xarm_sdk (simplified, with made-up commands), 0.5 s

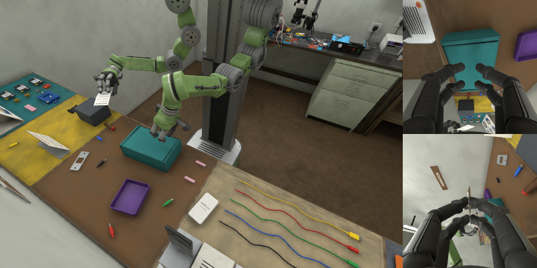R 504 -335 173, 83 56 -5, -8 2 -100, 0, tips 19 -7 146, 18 4 146, -18 5 145, -18 -6 146. L 564 36 150, 3 -31 -95, 100 -1 4, 18, tips 18 17 147, 18 -17 147, -18 -17 146, -18 17 147. Base. Camera 935 410 712, -59 -32 -74, -50 87 2
right.set_servo_cartesian([504.5, -335.0, 173.4, -92.9, 3.6, -56.3])
right.set_gripper_position(0)
right.move_thumb(18.8, -7.2, 145.8)
right.move_index(18.4, 3.9, 146.0)
right.move_middle(-18.4, 5.1, 145.5)
right.move_ring(-18.4, -6.1, 146.1)
left.set_servo_cartesian([564.4, 36.3, 149.7, 177.6, 18.1, 88.5])
left.set_gripper_position(120)
left.move_thumb(18.4, 17.2, 146.6)
left.move_index(18.4, -16.7, 146.8)
left.move_middle(-18.4, -16.6, 146.1)
left.move_ring(-18.4, 17.1, 146.7)
base.move(0.0, 0.0, 0.0)

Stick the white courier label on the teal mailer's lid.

right.set_servo_cartesian([550.5, -204.6, 188.4, -101.7, 0.1, -25.1])
right.move_thumb(18.8, 4.2, 140.5)
right.move_index(18.4, -13.1, 137.0)
right.move_middle(-18.4, -11.0, 136.7)
right.move_ring(-18.4, 12.8, 135.9)
left.set_servo_cartesian([564.5, 36.8, 149.5, 177.6, 18.2, 88.5])
left.set_gripper_position(122)
left.move_thumb(18.5, 17.5, 146.6)
left.move_index(18.4, -17.1, 146.6)
left.move_middle(-18.4, -16.9, 146.2)
left.move_ring(-18.4, 16.7, 146.2)
base.move(0.1, 0.1, 0.0)
